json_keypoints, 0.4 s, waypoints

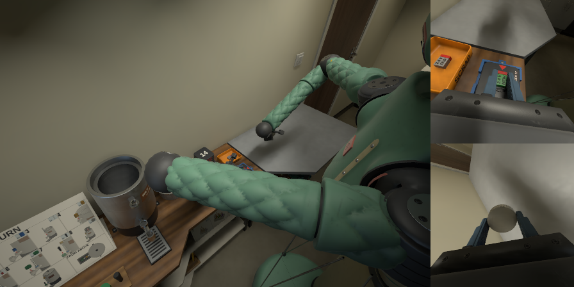R 443 -564 141, -9 -78 -61, -40 59 -70, 58. L 516 -280 48, -35 -77 -53, -91 41 0, 21. Camera 323 519 970, 32 -67 -67, -90 -43 0
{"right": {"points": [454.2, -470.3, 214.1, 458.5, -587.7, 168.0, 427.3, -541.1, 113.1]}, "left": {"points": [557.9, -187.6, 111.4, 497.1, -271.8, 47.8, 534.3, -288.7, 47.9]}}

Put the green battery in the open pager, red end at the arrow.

{"right": {"points": [454.3, -470.1, 214.0, 456.2, -584.5, 164.4, 428.7, -544.0, 116.8]}, "left": {"points": [558.6, -187.9, 105.3, 500.8, -273.3, 41.8, 530.5, -287.1, 41.9]}}
